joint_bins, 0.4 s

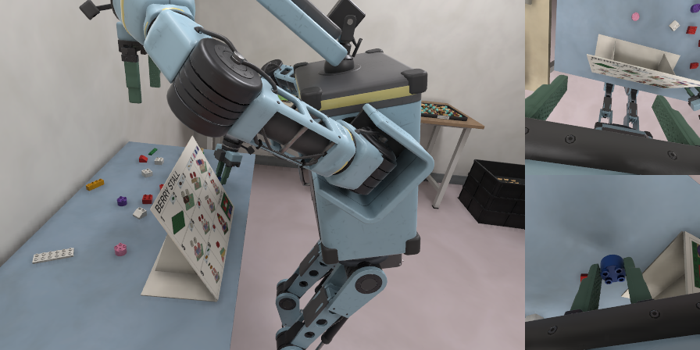R joints 107 65 -124 129 -123 50 -144, 365 -259 64, 22 19 -96, -64 77 0, 30. L joints 135 31 -82 82 113 -115 59, 465 180 501, 0 0 -100, 2 -100 0, 110. Torso joints 480. Base. Camera 230 828 681, -2 -88 -47, -99 -3 9

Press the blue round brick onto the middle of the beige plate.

128 141 138 119 131 138 164 0 128 128 128 128 128 128 128 255 128 128 128 128
